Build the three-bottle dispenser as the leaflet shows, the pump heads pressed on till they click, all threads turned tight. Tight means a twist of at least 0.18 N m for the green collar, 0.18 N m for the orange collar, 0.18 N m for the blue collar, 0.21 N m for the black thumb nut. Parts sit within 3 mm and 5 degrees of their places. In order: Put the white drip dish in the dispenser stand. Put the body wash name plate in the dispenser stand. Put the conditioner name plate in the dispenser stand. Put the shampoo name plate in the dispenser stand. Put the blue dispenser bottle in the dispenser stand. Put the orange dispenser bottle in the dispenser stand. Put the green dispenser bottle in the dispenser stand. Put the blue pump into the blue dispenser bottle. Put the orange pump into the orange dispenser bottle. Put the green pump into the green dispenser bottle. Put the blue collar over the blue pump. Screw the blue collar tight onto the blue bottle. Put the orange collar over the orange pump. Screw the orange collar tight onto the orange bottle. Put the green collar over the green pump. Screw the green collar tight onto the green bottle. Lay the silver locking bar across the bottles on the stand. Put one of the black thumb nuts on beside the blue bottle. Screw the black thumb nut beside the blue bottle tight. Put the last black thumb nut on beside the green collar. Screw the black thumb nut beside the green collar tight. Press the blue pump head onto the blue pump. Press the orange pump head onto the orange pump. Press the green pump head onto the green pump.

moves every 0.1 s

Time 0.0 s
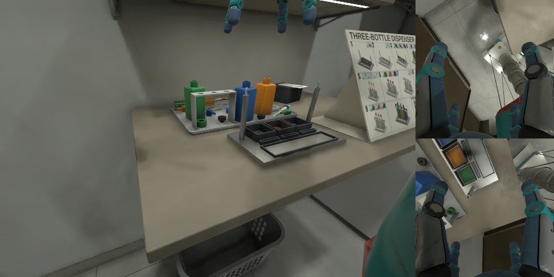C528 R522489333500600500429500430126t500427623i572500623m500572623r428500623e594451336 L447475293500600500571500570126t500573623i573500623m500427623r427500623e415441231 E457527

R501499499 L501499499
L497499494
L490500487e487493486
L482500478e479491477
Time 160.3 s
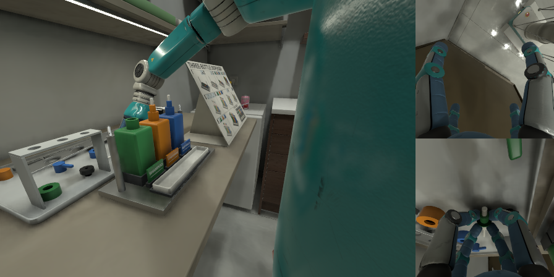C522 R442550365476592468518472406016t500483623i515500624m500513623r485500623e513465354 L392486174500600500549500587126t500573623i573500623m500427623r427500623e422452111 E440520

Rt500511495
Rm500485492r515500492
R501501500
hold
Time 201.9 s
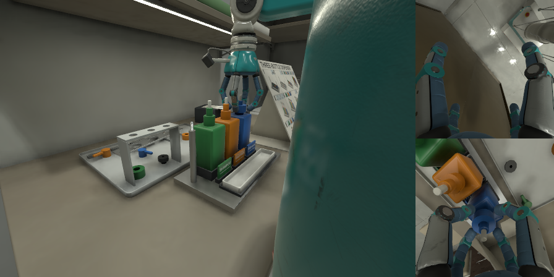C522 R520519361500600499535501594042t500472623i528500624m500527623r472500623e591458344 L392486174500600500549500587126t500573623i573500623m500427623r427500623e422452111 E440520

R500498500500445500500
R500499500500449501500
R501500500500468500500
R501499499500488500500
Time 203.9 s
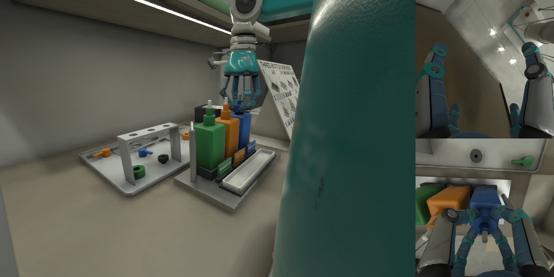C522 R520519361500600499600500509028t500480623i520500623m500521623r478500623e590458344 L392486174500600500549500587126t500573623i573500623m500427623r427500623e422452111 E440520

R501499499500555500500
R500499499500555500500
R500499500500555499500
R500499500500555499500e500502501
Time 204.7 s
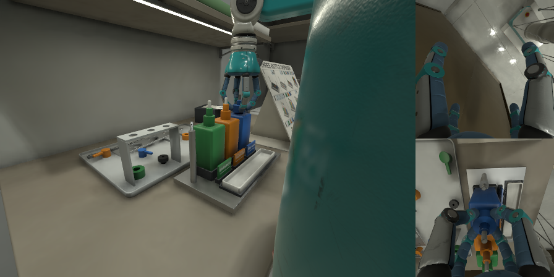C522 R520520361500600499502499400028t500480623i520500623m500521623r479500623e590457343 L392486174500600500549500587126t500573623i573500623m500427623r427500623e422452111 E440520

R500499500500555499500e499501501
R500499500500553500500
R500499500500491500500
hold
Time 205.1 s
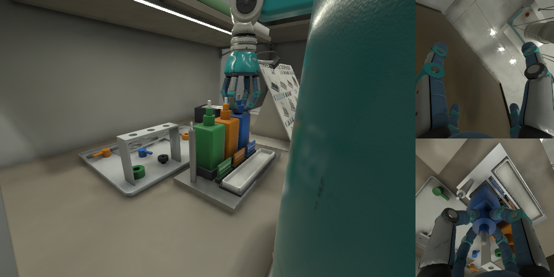C522 R520520360500600499458499409028t500481622i518500622m500522623r476500623e590457343 L392486174500600500549500587126t500573623i573500623m500427623r427500623e421452111 E440520

Rt500511495i486500493m500481491r519500491
Rr520500490
hold
hold
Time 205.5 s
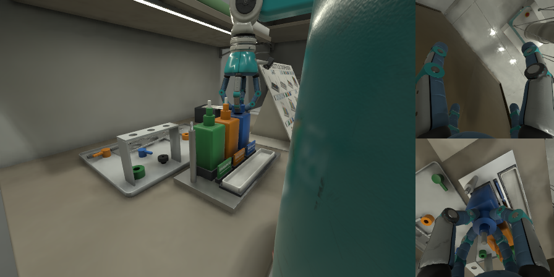C522 R520520360500600499470499405028t500481622i519500622m500522623r477500622e590457344 L392486174500600500549500587126t500573623i573500623m500427623r427500623e422452111 E440520

hold
Rt500506498i491500497m499489496r511500496
Rt500501500i499500500m500499500r501500500
Rt500499500i501500500m500501500r499500500
Rt500498500i502500500m500503500r497500500
Rt500497499i503500499m500503499r496500499
Rt500492500i508500500m500507500r493500500
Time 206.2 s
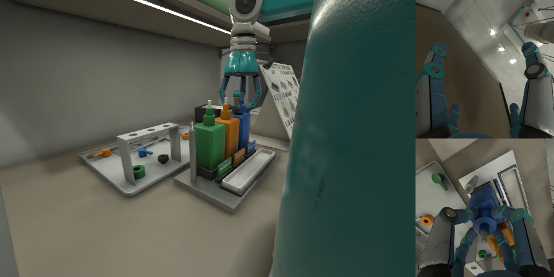C522 R520520360500600499471499404035t500477623i522500623m500525623r474500623e590457344 L392486174500600500549500587126t500573623i573500623m500427623r427500623e422452111 E440520

Rt500487500i514500500m500511500r489500500
Rt500488500
hold
Rt500497500i504500500m500503500
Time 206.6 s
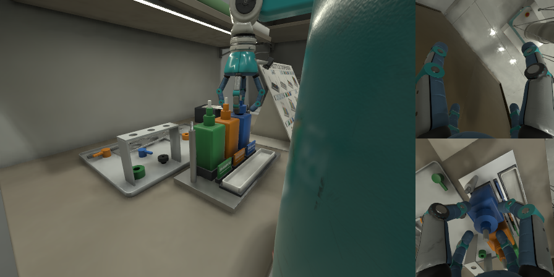C522 R520520360500600499471499404058t500464623i535500623m500535623r464500623e590457344 L392486174500600500549500587126t500573623i573500623m500427623r427500623e422452111 E440520

hold
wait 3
R501495499
R501486499
R500477500500498500500
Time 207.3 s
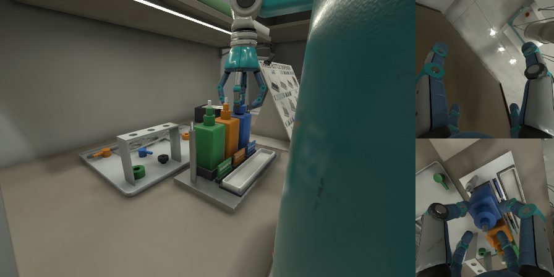C522 R520516360500600499471499404058t500464623i536500623m500536623r464500623e591457343 L392486174500600500549500587126t500573623i573500623m500427623r427500623e422452111 E440520

R498471502500494501500
R493478506501487501500
R485496513503478502500
R477513520504471502500
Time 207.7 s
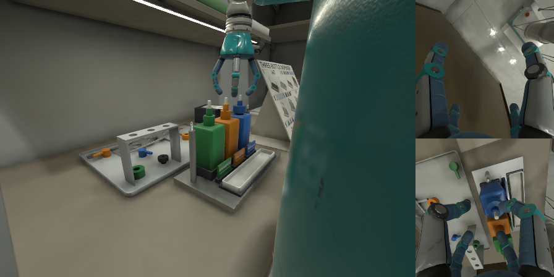C522 R515511365498600502496502400058t500464623i536500623m500536623r464500623e588455345 L392486174500600500549500587126t500573623i573500623m500427623r427500623e421452111 E440520

R472523524504468502500
R471527525503469501500
R471528525503469501500
R470527525503470501500
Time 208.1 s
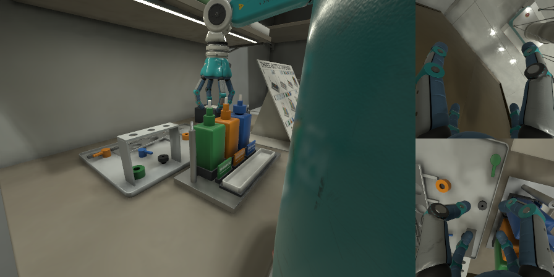C522 R502523375495600504541506409058t500464623i536500623m500536623r464500623e574452352 L392486174500600500549500587126t500573623i573500623m500427623r427500623e422452111 E440520

R468525526502470500500e457495515
R467523527501470499500
R466521528500469498500
R469521526499470497500
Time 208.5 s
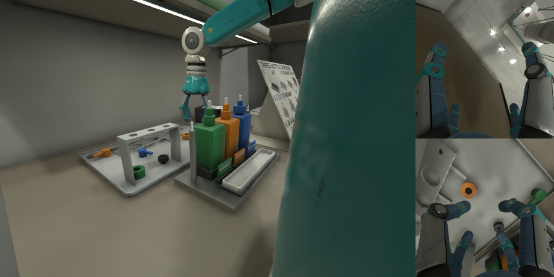C522 R487534386496600502577504436058t500464623i536500623m500536623r464500623e554452357 L392486174500600500549500587126t500573623i573500623m500427623r427500623e422452111 E440520

R473518522499472497500
R480517516499476497500
R489516509500484498500
R496511504500492499500
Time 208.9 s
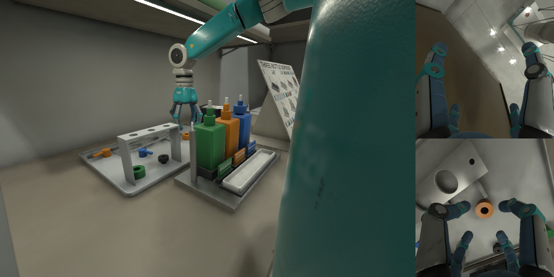C522 R479542392500600500592500462058t500464623i536500623m500536623r464500623e538458360 L392486174500600500549500587126t500573623i573500623m500427623r427500623e422452111 E440520

R500504501
hold
hold
R501506500501500500500t500504500i495500500m500495500r504500500
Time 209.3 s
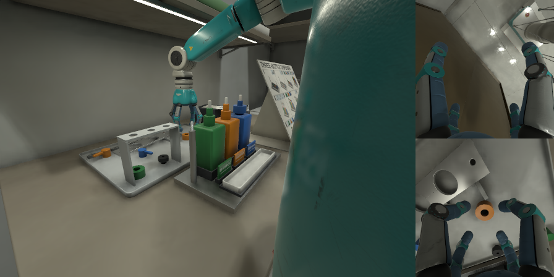C522 R479543392500600500593500463058t500464623i536500623m500536623r464500623e537459360 L392486174500600500549500587126t500573623i573500623m500427623r427500623e422452111 E440520

R501513500
R501515500t500504500m500495500r504500500
R501513500t500504500i495500500m500495500r504500500
R501510499t500504500i496500500m500495500r504500500
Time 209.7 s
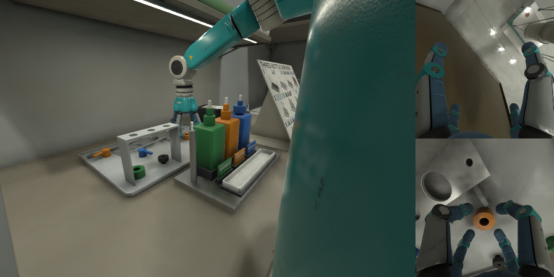C522 R479550392500600500593500463047t500469623i530500623m500530623r468500623e536462360 L392486174500600500549500587126t500573623i573500623m500427623r427500623e422452111 E440520

R501506499500499500500t500504500i496500500m500495500r504500500
R500502500t500504500i495500500m500495500r504500500
Rt500504500m500495500r504500500
Rt500504500i496500500m500495500r504500500
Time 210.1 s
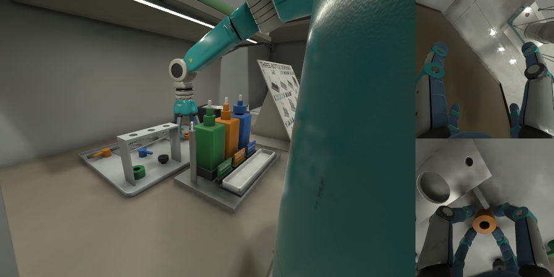C522 R479551392500600500593500464036t500474623i525500623m500524623r473500623e535463360 L392486174500600500549500587126t500573623i573500623m500427623r427500623e422452111 E440520

Rt500504500i495500500m500495500r504500500
Rt500504500m500495500r504500500
Rt500504500i495500500m500495500r504500500
Rt500499500i495500500m500500499r504500500
Rt500504498i495500498m500493497r505500498
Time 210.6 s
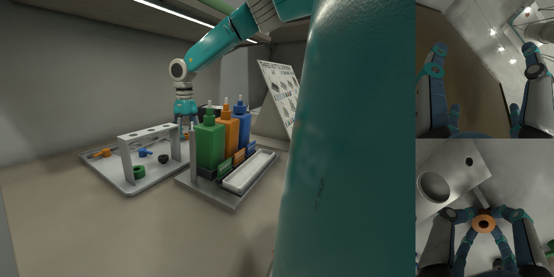C522 R479551392500600500593500464031t500477624i521500624m500522624r476500623e535463360 L392486174500600500549500587126t500573623i573500623m500427623r427500623e422452111 E440520

Rt500513494i483500491m500481490r517500492
Rt500521489i473500483m500471483r527500484
R501498499t500523488i471500481m500469480r530500482
R502491498500497500500i472500482m500470481
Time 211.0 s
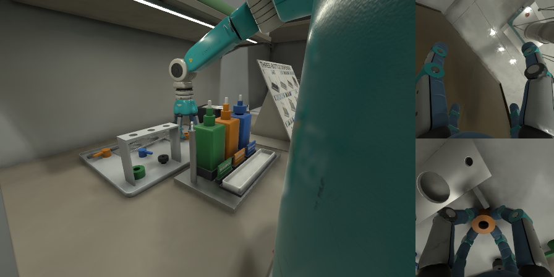C522 R479551392500600500593500464028t500479622i519500622m500520622r478500622e535463360 L392486174500600500549500587126t500573623i573500623m500427623r427500623e422452111 E440520

R503483496501492501500
R506478490502483501500
R512475484502475501500
R516473478502469501500e532481495
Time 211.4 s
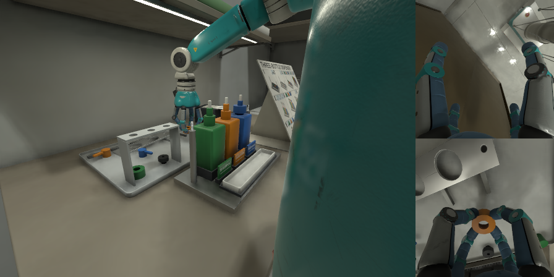C522 R482542388499600502599502487027t500479622i519500622m500520622r478500622e543458360 L392486174500600500549500587126t500573623i573500623m500427623r427500623e422452111 E440520

R518472473502467501500
R520471470502466501500
R521471469501465501500
R521471469501466500500
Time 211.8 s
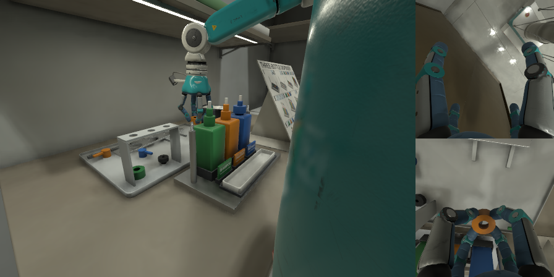C522 R491531376495600504593503538027t500479622i519500622m500520622r478500622e560452356 L392486174500600500549500587126t500573623i573500623m500427623r427500623e422452111 E440520

R520470469501466499500
R519468470500465499500
R518468471499465498500
R518469471499466498500
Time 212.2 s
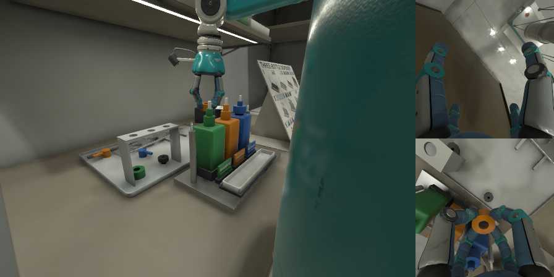C522 R499517364494600502562502579027t500479622i519500622m500520622r478500622e573451352 L392486174500600500549500587126t500573623i573500623m500427623r427500623e422452111 E440520

R517470471499466498500
R517472473500466497500
R516476474500466497500
R513484478499468497500
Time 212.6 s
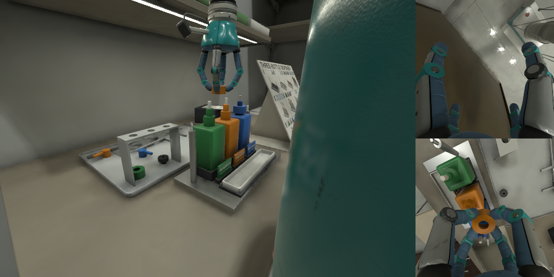C522 R507506352497600501515500599027t500479622i519500622m500520622r478500622e581452348 L392486174500600500549500587126t500573623i573500623m500427623r427500623e422452111 E440520

R511492483499472497500
R507501490499481498500
R503508496499490500500
R501507499500495500500
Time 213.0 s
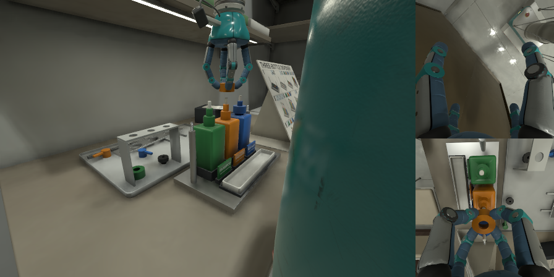C522 R510506347500600499485501599027t500479622i519500622m500520622r478500622e583452347 L392486174500600500549500587126t500573623i573500623m500427623r427500623e422452111 E440520

hold
hold
R500499499
hold
R500501499
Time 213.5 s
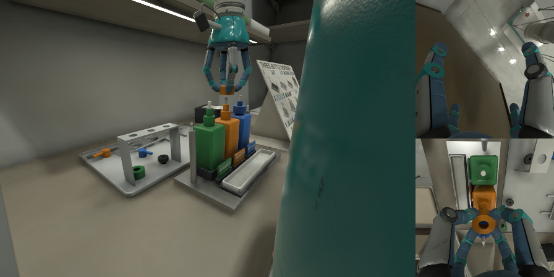C522 R510507347500600499483500599027t500479622i519500622m500520622r478500622e583452347 L392486174500600500549500587126t500573623i573500623m500427623r427500623e422452111 E440520

R500503499499501501500
R500504499
R501504500
R501504500
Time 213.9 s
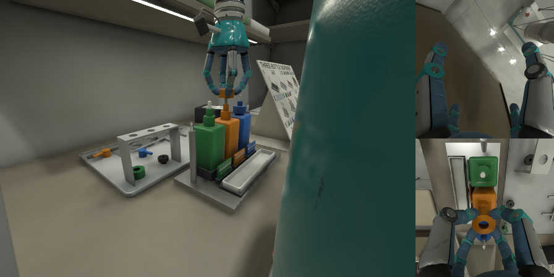C522 R510509347499600498484501599027t500479622i519500622m500520622r478500622e583452347 L392486174500600500549500587126t500573623i573500623m500427623r427500623e422452111 E440520

R500504500
R500504500501500500500
R500504500
R501504499
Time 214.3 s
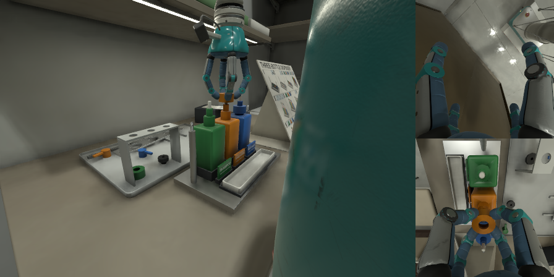C522 R510511347499600499484501599027t500479622i519500622m500520622r478500622e583452347 L392486174500600500549500587126t500573623i573500623m500427623r427500623e422452111 E440520

R501504499
R500504500
R500504500
R501504500
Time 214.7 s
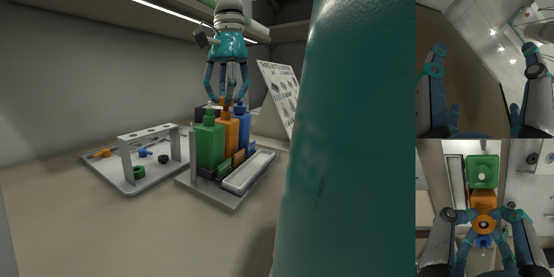C522 R510513347499600499484501599027t500479622i519500622m500520622r478500622e583452347 L392486174500600500549500587126t500573623i573500623m500427623r427500623e422452111 E440520

R501504500
R501504500
R500504500
R500503500
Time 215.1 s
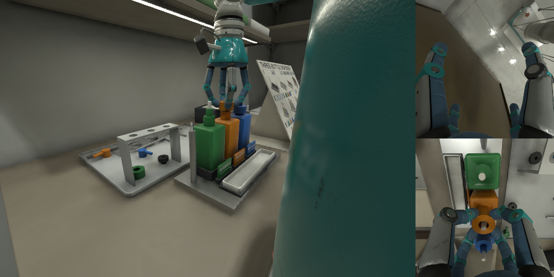C522 R510516347499600499484501599027t500479622i519500622m500520622r478500622e583452347 L392486174500600500549500587126t500573623i573500623m500427623r427500623e422452111 E440520

R500503500
R501504499
R501504499
hold
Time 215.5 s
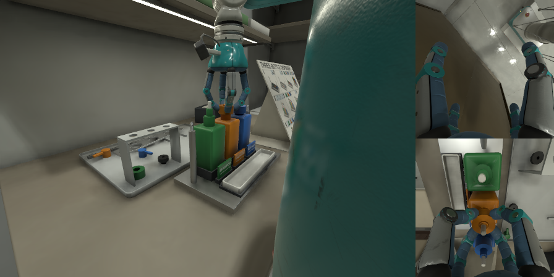C522 R510518347499600499484501599027t500479622i519500622m500520622r478500622e583452347 L392486174500600500549500587126t500573623i573500623m500427623r427500623e422452111 E440520

hold
R500500500500501500500t500520489i473500484m499472484r527500485
R500500500500502500500t500518491i476500487m499475487r524500488
R501500500500504500500t500516492i478500488m499477488r522500489
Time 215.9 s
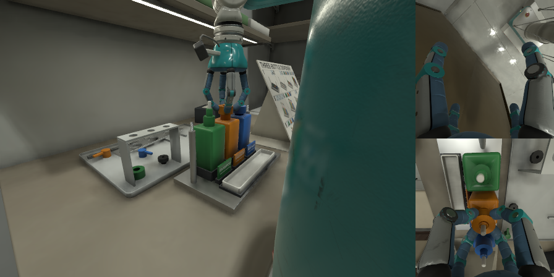C522 R510518347499600499486501599028t500479622i519500622m500520623r478500622e583452348 L392486174500600500549500587126t500573623i573500623m500427623r427500623e422452111 E440520

R501500500500509500500t500515493i480500489m499479490r520500490
R501500500500526500500t500514493i481500490m499480490r519500491
R501500500500544500500t500514494i482500491m499481491r518500492
R501500500500553500500t500513494m499481491
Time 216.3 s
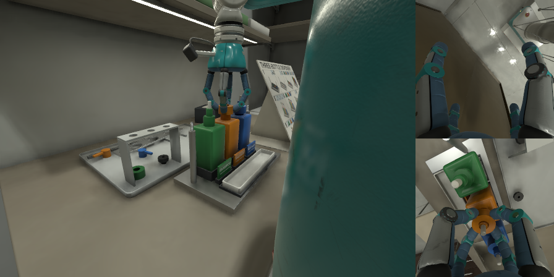C522 R510518347499600500532501595028t500479622i519500622m500520623r478500622e583452347 L392486174500600500549500587126t500573623i573500623m500427623r427500623e422452111 E440520

R502500500499555500500i483500491r517500492
R502501500500555500500m499482492
R502501500500556500500m499482492
R501500499500556500500
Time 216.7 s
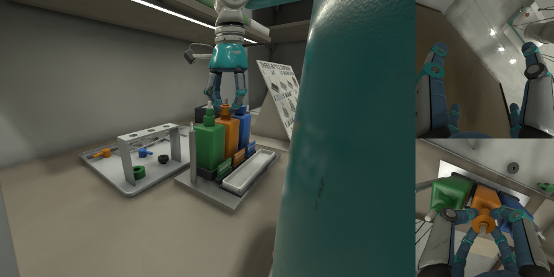C522 R510518347499600500591501542028t500479622i519500622m500520623r478500622e583452347 L392486174500600500549500587126t500573623i573500623m500427623r427500623e422452111 E440520

R502500499500556500500
R502501499500555500500
R501501499500555500500
R501500499500555500500t500512495i484500492m499483492r516500493
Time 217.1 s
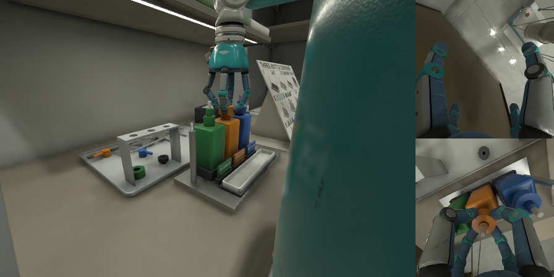C522 R511518347499600501593501463028t500479622i519500622m500520623r478500622e583452347 L392486174500600500549500587126t500573623i573500623m500427623r427500623e422452111 E440520

R501500499499556500500
R501501498499556500500m499483492
R500501498500556500500m499483492
R500500498500555499500m499483492
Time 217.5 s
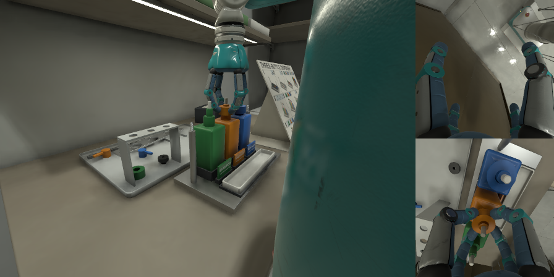C522 R511518346500600500536500407028t500478623i520500622m500520623r478500622e583451347 L392486174500600500549500587126t500573623i573500623m500427623r427500623e422452111 E440520

R500500499500555499500m499483492e498503503
R500501499500555500500
R500501499500556500500
R500501499499556500500
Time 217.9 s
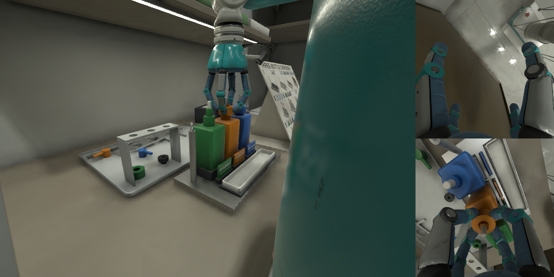C522 R511518346501600500457500410028t500478623i520500622m500520623r478500622e582452348 L392486174500600500549500587126t500573623i573500623m500427623r427500623e422452111 E440520

R499501499499555500500
R499500499500555500500
R500500500500552500500
R500501500500533500500
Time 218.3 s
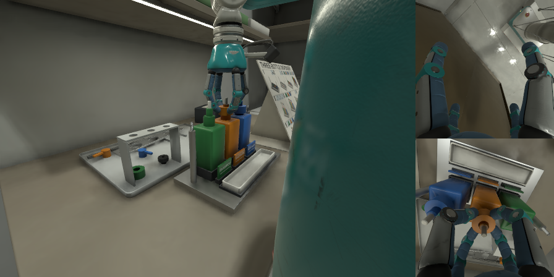C522 R510518346500600499407500464028t500478623i520500622m500520623r478500622e582452348 L392486174500600500549500587126t500573623i573500623m500427623r427500623e422452111 E440520

hold
hold
hold
R500499500
hold
hold
hold
Rt500513494m499483493
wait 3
R501500500500499500500t500509496i488500495m499488495r512500495
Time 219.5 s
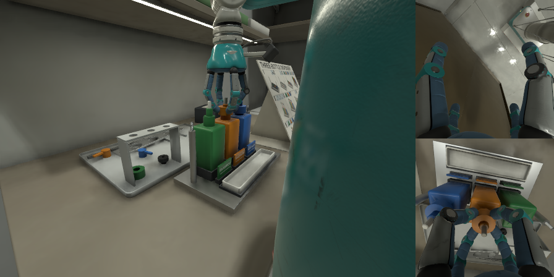C522 R510518346500600499405500468028t500478623i520500622m500520623r478500622e582452348 L392486174500600500549500587126t500573623i573500623m500427623r427500623e422452111 E440520

R501500499500498500500t500503499i496500499m500496499r504500499
R501500499500495500500t500499500i501500500m500501500r499500500
R501501500500488500500t500498500i502500500m500502500r498500500
R501501500500471500500t500497500i503500500m500503500r497500500
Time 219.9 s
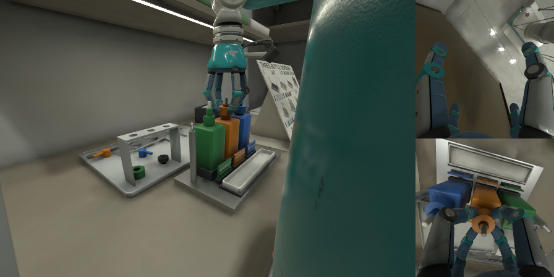C522 R510518346500600499409500459032t500476623i521500623m500522623r476500623e582452348 L392486174500600500549500587126t500573623i573500623m500427623r427500623e422452111 E440520

R501500500500454500500t500497500i503500500m500503500r497500500
R501498500500447500500i503500500
R501498500500445500500i504500500m500504500r499500500
R500499500500445501500t500499500
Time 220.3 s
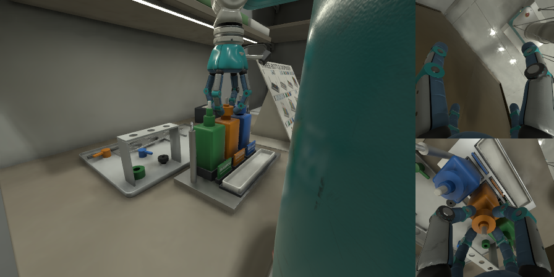C522 R510518346501600500460500408038t500474623i525500623m500525623r473500623e582452348 L392486174500600500549500587126t500573623i573500623m500427623r427500623e422452111 E440520

R500499501500445501500i503500500m500503500
R500498500500445500500t500499500r499500500
R500498500500445500500
R501499500500444500500
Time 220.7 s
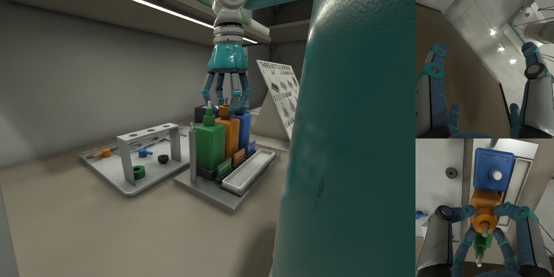C522 R510518346500600499540499408042t500473623i527500623m500528623r473500623e582451347 L392486174500600500549500587126t500573623i573500623m500427623r427500623e422452111 E440520

R501499500500444500500
R501499499500445500500
R501499499500445500500
R500499500500445500500
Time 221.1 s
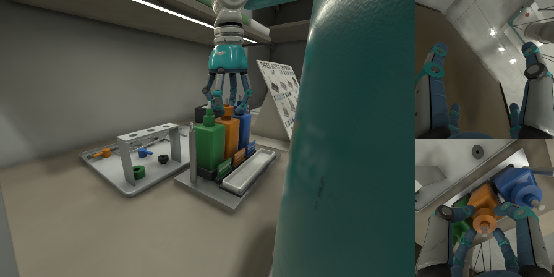C522 R510518346500600500595500468042t500472623i527500623m500528623r472500623e582451347 L392486174500600500549500587126t500573623i573500623m500427623r427500623e422452111 E440520

R500499500500445500500
R501499500500445500500
R501499500500445501500
R501499500500445501500e502503500
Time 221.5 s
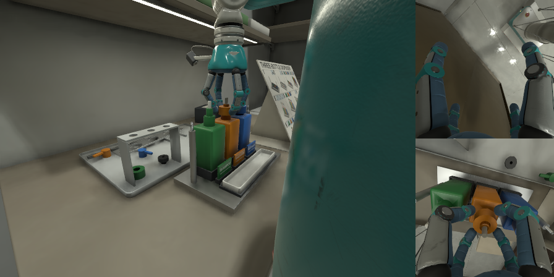C522 R510518346500600500588500548042t500472623i527500623m500528623r472500623e582451347 L392486174500600500549500587126t500573623i573500623m500427623r427500623e422452111 E440520

R501499500500445500500
R500498500500445500500
R500499500500445500500
R500499499500444500500
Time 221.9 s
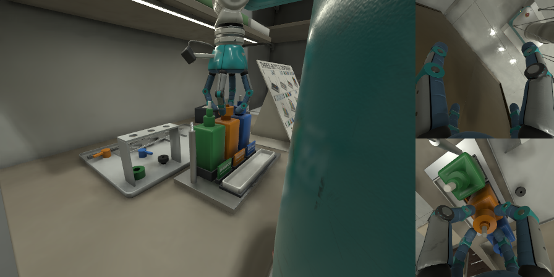C522 R510518347499600500525500597042t500472623i527500623m500528623r472500623e583452347 L392486174500600500549500587126t500573623i573500623m500427623r427500623e422452111 E440520

R501499499500444500500
R501499500500445500500
R500499500500445500500
R500499500500444500500
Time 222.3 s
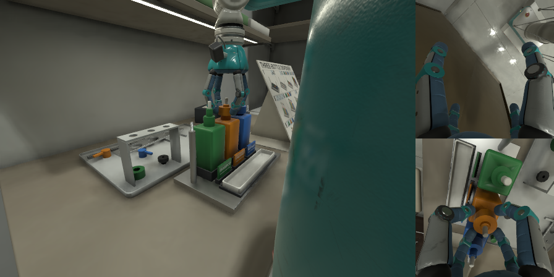C522 R510518347500600499446500584042t500472623i527500623m500528623r472500623e583452347 L392486174500600500549500587126t500573623i573500623m500427623r427500623e422452111 E440520

R500499500500445500500
R500499500500445500500
R500498500500448500500
R500498500500467500500
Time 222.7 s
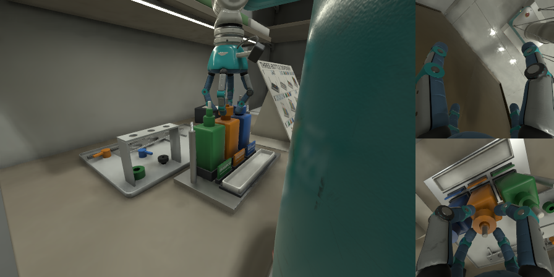C522 R510518347500600499402500519042t500472623i527500623m500528623r472500623e582451347 L392486174500600500549500587126t500573623i573500623m500427623r427500623e422452111 E440520

hold
hold
hold
R501499499500501500500t500504500i496500500m500494499r504500500
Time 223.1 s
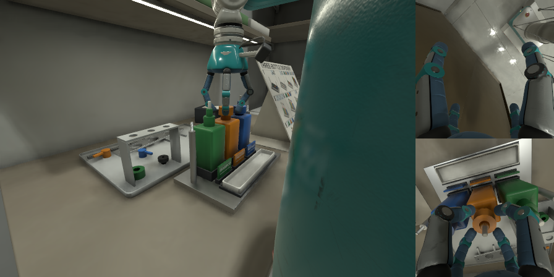C522 R510518347500600499400500509042t500473623i527500623m500528623r472500623e582451347 L392486174500600500549500587126t500573623i573500623m500427623r427500623e422452111 E440520

R501499499500502500500
R501499500500504500500t500504500
R500499500500508500500t500504500i496500500m500495500r504500500
R500499500500526500500t500504500i496500500r504500500
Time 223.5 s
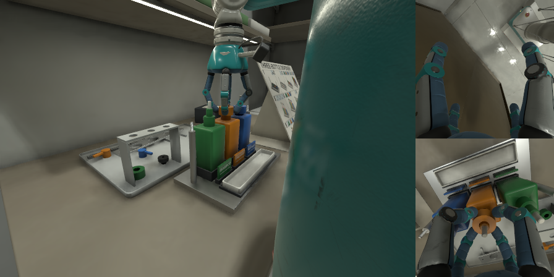C522 R510518347500600499402500520032t500477623i523500623m500522623r476500623e582451347 L392486174500600500549500587126t500573623i573500623m500427623r427500623e422452111 E440520

R501499500500545500500t500499500i496500500m500501500r504500500
R501499500500554500500t500499500i498500500r504500500
R501499499500555500500t500505498i494500498m500493497r505500498
R500499499500556500500t500511496i487500494m500485494r512500494
